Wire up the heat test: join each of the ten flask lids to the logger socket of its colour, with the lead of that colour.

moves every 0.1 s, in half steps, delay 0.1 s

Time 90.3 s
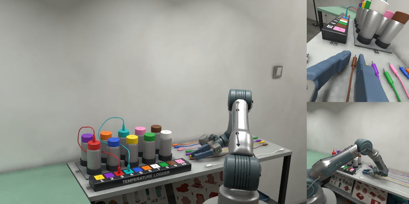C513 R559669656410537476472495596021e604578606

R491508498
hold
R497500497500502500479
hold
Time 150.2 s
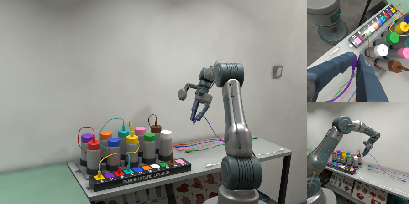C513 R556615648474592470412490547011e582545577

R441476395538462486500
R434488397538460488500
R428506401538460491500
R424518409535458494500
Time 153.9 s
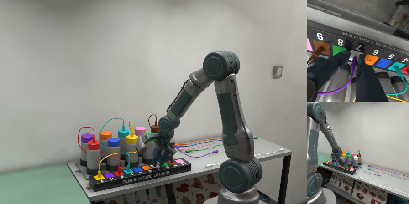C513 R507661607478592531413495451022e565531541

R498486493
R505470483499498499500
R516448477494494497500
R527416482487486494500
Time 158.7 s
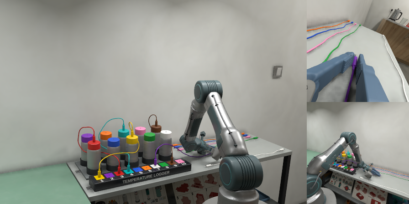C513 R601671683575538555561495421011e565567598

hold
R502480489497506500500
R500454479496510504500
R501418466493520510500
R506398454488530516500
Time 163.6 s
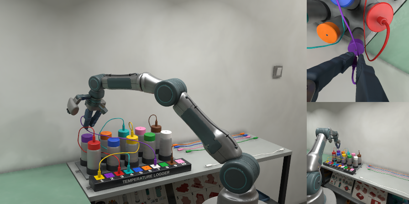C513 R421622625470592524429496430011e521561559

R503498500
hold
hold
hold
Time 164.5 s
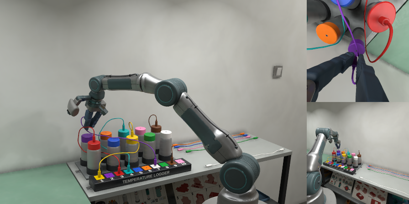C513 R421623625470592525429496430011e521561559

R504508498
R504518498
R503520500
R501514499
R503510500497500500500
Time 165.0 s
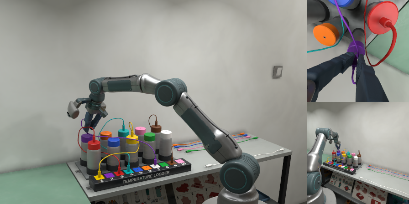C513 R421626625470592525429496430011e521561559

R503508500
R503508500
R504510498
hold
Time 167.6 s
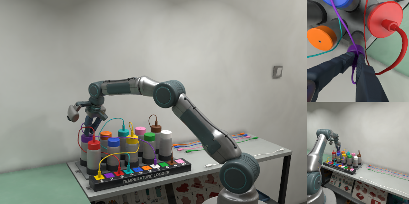C513 R421630625472594521428495430011e520563560

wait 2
R501498499
R508488491
R518468484
R527436479
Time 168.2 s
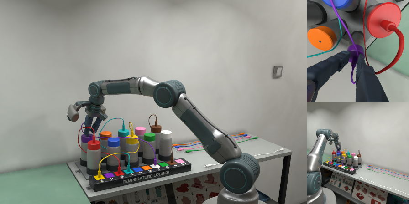C513 R421630624472594521428495430022e520562560

R532410483503502500500
R546402488503504500503
R565408491501508499500
R590428487500510497500
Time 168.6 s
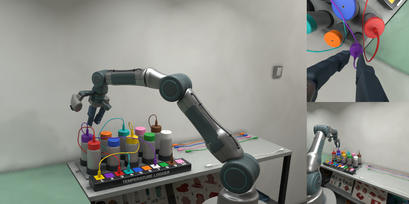C513 R428614621472593523428496431025e527554555

R609456478500510497500
R620482469500510497500
R623498466500512497500
R622512465498512496500
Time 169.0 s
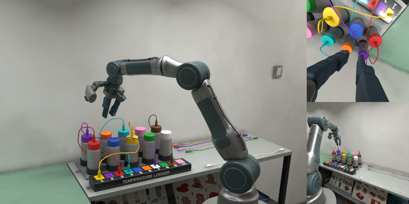C513 R448604616475593525423497436025e544540547

R619524465498510496500
R616534465498510496500
R614544464498510496500
R609554464498510496500
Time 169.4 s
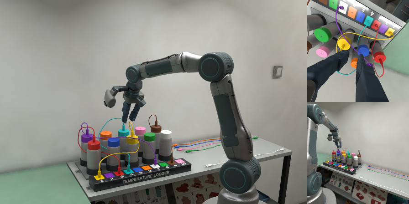C513 R473609609479594527418498443025e562531537

R602566466498510496500
R593576469497508497500
R586586471497506497500
R578594477500506497500
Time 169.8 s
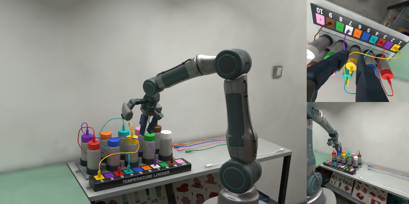C513 R494623602482595527415498448025e574527529

R569600481500506497500
R553600492500506497500
R537592501
R519578512500502497500
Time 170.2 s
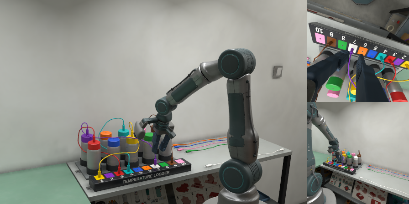C513 R508644599484595527412499452025e575527529

R505556518
R498534514500502500500
R499512507
hold
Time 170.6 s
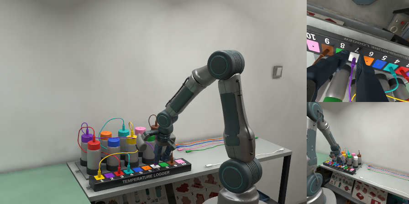C513 R509657602485595527412500453025e568529537

hold
hold
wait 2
R500498497
hold
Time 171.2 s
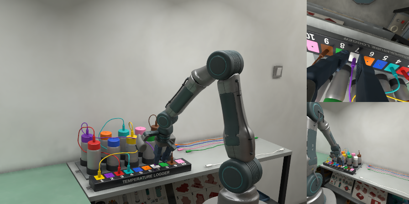C513 R509657602485595527412500453025e568529537

hold
R500498500
hold
R500498500500500500496
R496504507
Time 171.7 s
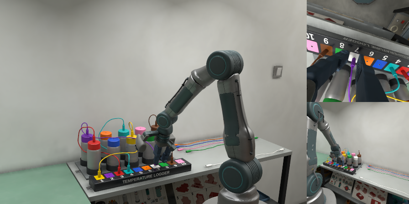C513 R509657602485595527412500453025e568530537

R492510517
R490514523
R491512522
R495508517
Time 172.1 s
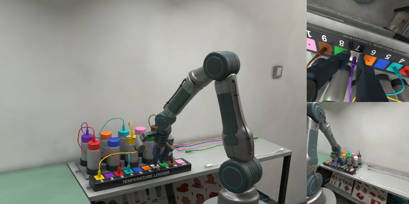C513 R508659605485595527412500453021e565531540

R496502513
R500498506
R501498501
hold
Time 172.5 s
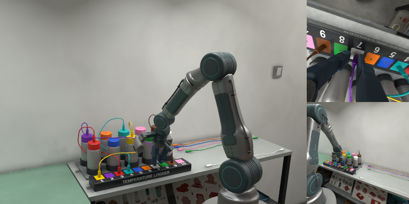C513 R507660608485595527412500453021e563532543

R503498500500500500479
hold
hold
hold
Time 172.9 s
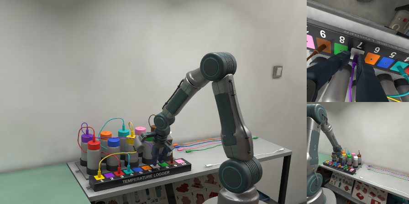C513 R507660608485595527412500453015e563532543

hold
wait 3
R503492500
R503486500
R503476500
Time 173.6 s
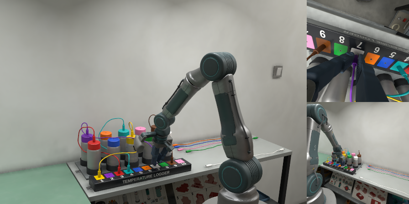C513 R507660608485595527412500453011e563532543

R503466500
R501452499
R497438494500502500500
R490416488501508501500
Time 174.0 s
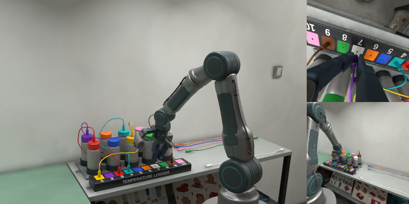C513 R507654608485595527412500453011e566530539

R479402478501514501500
R460396466501518501500
R443404456501522501500
R418424447500524500500
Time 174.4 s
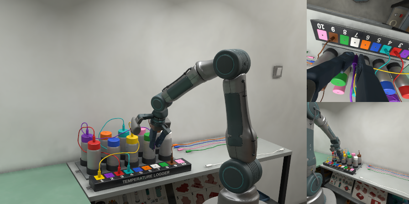C513 R502636604487595530408500461011e573528531

R403448444500524500500
R391476441497524500500
R388498441496522502500
R388520444497522503500
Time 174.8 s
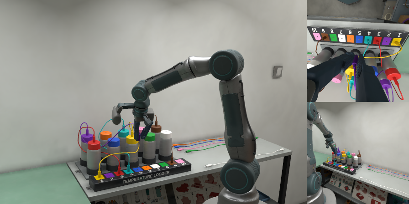C513 R483624593493595531402500478011e566529530

R393542451500524503500
R408568462503522503500
R426588471506520503500
R452594481506514503500
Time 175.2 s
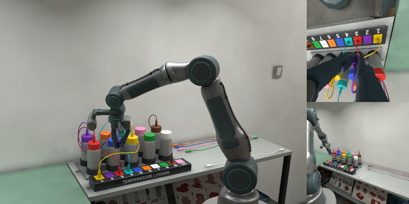C513 R461632583498595532400500495011e546536533

R474588490503508503500
R491572498503504503500
R499552499
R501526499
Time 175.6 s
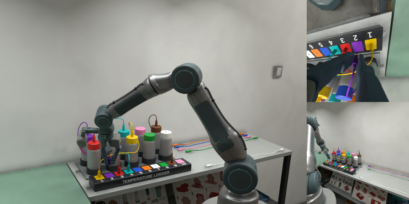C513 R453651580500594535400499503011e533543534

hold
hold
hold
hold
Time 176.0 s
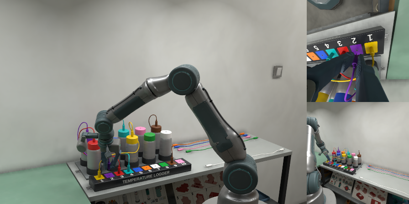C513 R453654580499593536400498503011e531544535

hold
hold
R504498501
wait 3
R503506497497500500500
R503514497496500502500
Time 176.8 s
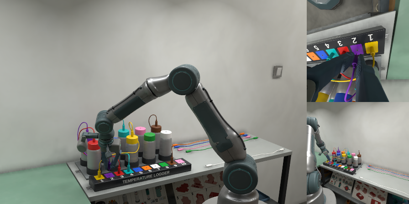C513 R453654580499593536400498502011e531544535

R501516499
R501512499499500501500
R501510499
R503510500
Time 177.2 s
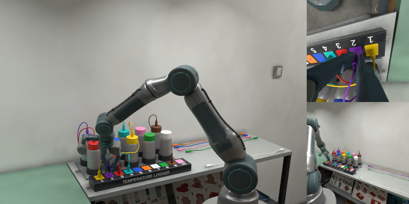C513 R453658580499594534400498503011e530545535

R503508500
R503510500
hold
hold
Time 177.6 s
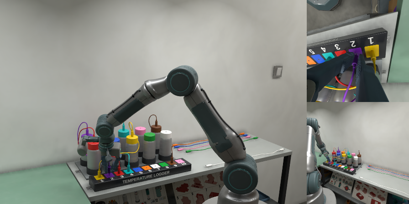C513 R453659580499594534400498503011e529545536

hold
R503500497
R503502497
R503506497
R503510497
R503514497
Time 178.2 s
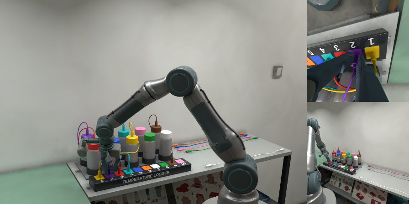C513 R453660580499594534400498503011e529545536

R503520497
R503524497
R504526498
R506524497
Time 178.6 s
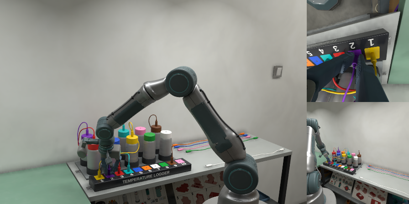C513 R453662580498594534400497502012e528546536

R504518496
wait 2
R503510497
R503502497
R503496497
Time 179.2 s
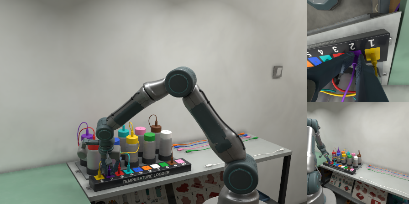C513 R453662580499594534400498502011e528546536

R503492497
hold
hold
R503492497500500500510
hold
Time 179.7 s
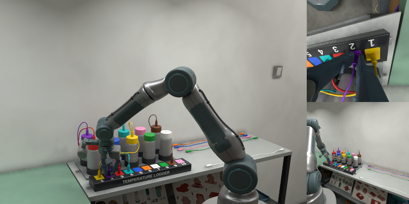C513 R453662580499594534400498503011e528546536

hold
hold
hold
R500500500
R498490493
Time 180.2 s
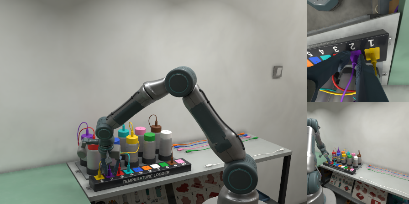C513 R453662580499594534400498503022e528546536

R499470477499500501500
R504438466494502503500
R510410466487504502500
R521392489479508502514
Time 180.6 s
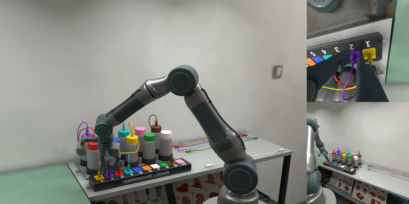C513 R453656576498595532400497503022e531543534

R539390519471514506500
R562400548464520507500
R581420563459522509500
R595442568459522509500
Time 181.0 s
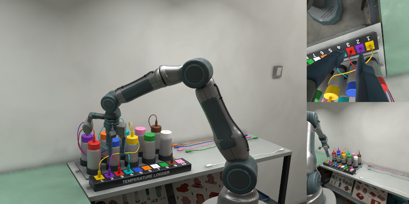C513 R460635578497599514401495513036e545537536

R606460567462524512500
R613472563465524512500
R619482560468524511500
R619490557469524513500
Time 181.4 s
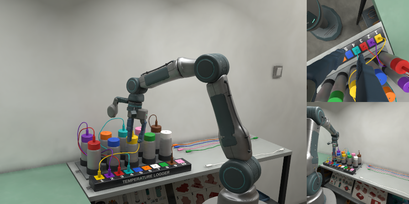C513 R481626592488599488405493531036e558533542

R621498554469524513500
R623504552472522513500
R621508551474522514500
R621512551474522514500
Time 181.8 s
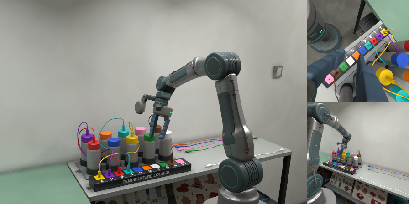C513 R506625603475592470413491548036e569532547

R621518551472524515500
R620524550474522517500
R620528547475522518500
R620532547477522519500
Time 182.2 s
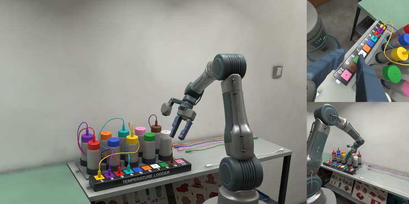C513 R531628614457581459423491563036e577534558

R617538547475522521500
R614546547475522521500
R611554547477522522500
R605562545478522524500
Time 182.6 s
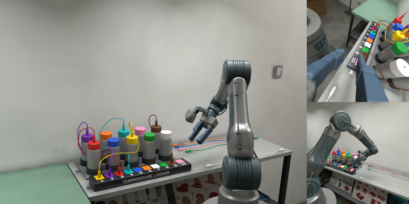C513 R555636624438565455436492576036e590542574

R598574544480522525500
R582582537481520524500
R559586527485516519500
R532578516491510513500
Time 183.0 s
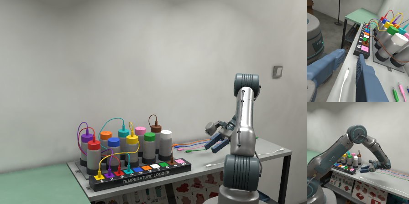C513 R576650634421545458450493587036e607559592

R509564505495506506500
R497542500
R497518497500500500500
hold
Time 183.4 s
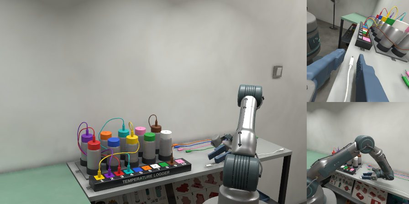C513 R580664636416537461456495589036e613571599

hold
hold
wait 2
R497498494
hold
